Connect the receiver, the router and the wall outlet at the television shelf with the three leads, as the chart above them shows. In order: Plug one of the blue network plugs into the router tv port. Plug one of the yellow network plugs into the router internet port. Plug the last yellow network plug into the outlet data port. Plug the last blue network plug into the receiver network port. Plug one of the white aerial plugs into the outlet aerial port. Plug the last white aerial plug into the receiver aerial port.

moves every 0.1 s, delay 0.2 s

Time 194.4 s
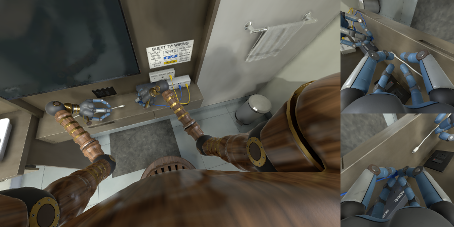C563 R447704380438576517468455583015t500479678i515500675m500514675r479502678e551671284 L390700356562571535492550414032t500526679i525500678m500474679r474500679e421667261

R516498506500519500500t500508496i495500497m500495497r511494494
R516499505500519499500t500508496i494500497m500494497r512494494
R516499505500519499500t500509495i494500497m500494497r514494493
R516499505500518499500t500509495i494500497m500494497r515493492
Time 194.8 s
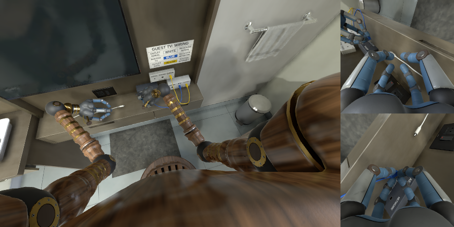C563 R454704384445577534492455589012t500480677i512500673m500512673r479502678e551672276 L390700357562571535492550414032t500526679i525500678m500474679r474500679e421667261

R516499505500518499500r514492493
R516498506500519499500t500508496i499502499m502499499r511491494
R515498507500519499500i498502499m502498499r512491494
R514499509500518499500t500509495i497502498m502497498r513491493
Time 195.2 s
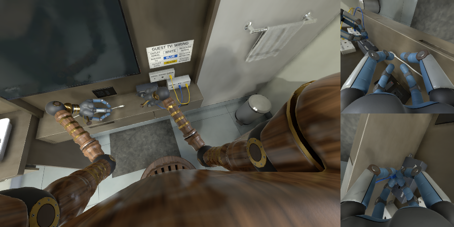C563 R461703387458578547517456588008t500481677i509498672m498509672r480504677e551673272 L390700357562571535492550414032t500526679i525500678m500474679r474500679e421667261

R514499510500518499500
R512500511500517499500
R509501511500514500500
R506501508500510500500
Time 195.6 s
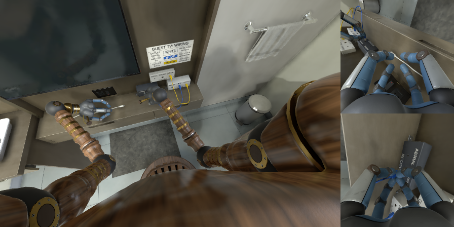C563 R468703392475578557543456579008t500481677i510498672m498509672r480503677e550673274 L390700357562571535492550414032t500526679i525500678m500474679r474500679e421667261

R504501505500506499500
R502500502500503499500t500506497i501502501m502502501r508491496
Rt500503498i506502503m502506503r503492498
hold
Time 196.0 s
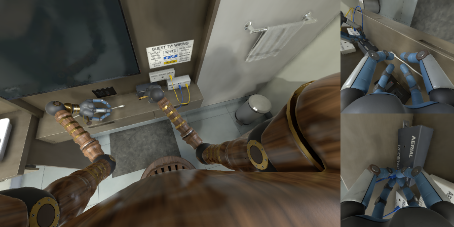C563 R470704395482579559551456574009t500481677i510498672m498509672r480503677e549672277 L390700357562571535492550414032t500526679i525500678m500474679r474500679e421667261

Rr504493498
Rt500504498r506495497
hold
R501500501501498500500
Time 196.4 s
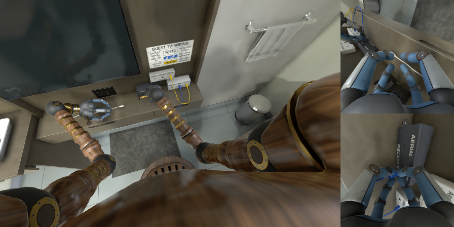C563 R470704395482579559551456574015t500480677i515500675m500514675r478501678e549672277 L390700357562571535492550414032t500526679i525500678m500474679r474500679e421667261

R500500504502496499500
R500500505
R500500505501499500500
R501500503
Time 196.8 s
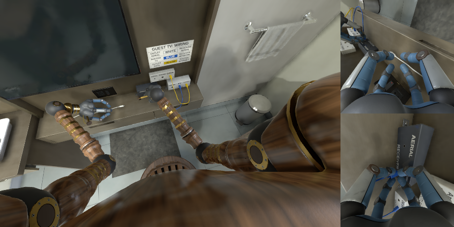C563 R470704397481578560548454575015t500480677i515500675m500515675r478501678e549672277 L390700357562571535492550414032t500526679i525500678m500474679r474500679e421667261

R502499501
R503498501
R503499502500501500500
R500500501500504500500
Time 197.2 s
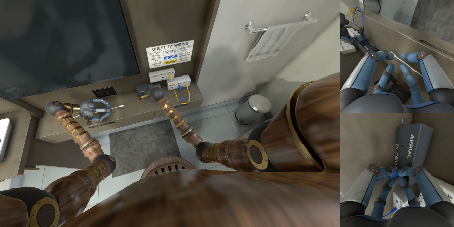C563 R470704398481577560548454575015t500480677i515500675m500515675r478501678e549672278 L390700357562571535492550414032t500526679i525500678m500474679r474500679e421667261

R497500500500507500500
R497499500500506500500i499500500m500499500r507495497
R499498500500503500500t500506497i498500499m500498499r509495496
Ri496500498m500496498r511495495
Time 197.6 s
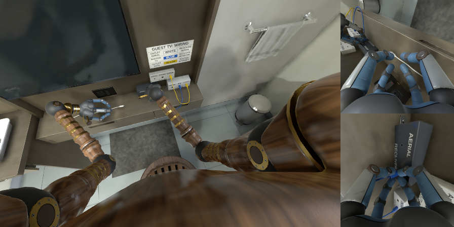C563 R469704398486578561553454571015t500480677i515500675m500515675r478501678e548672280 L390700357562571535492550414032t500526679i525500678m500474679r474500679e421667261

Rt500508496i495500497m500495497r513495493
Rt500509495i493500496m500493496r516495492
R501500500503501501500t500518489i482500488m500482488r528496483
R501501499507502502500t500527481i471501477m501471476r541495469
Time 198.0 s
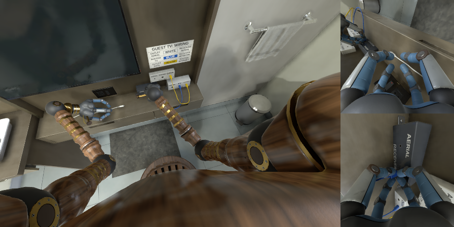C563 R469704398486578561554454571011t500480677i512499673m499511673r478501678e548671280 L390700357562571535492550414032t500526679i525500678m500474679r474500679e421667261

R500501499510502503500t500527481i472502477m502472477r541494468
R500501500510502503500i475504479r541491468
R500501502508502502500m504476481r540491469
R499500504507501502500
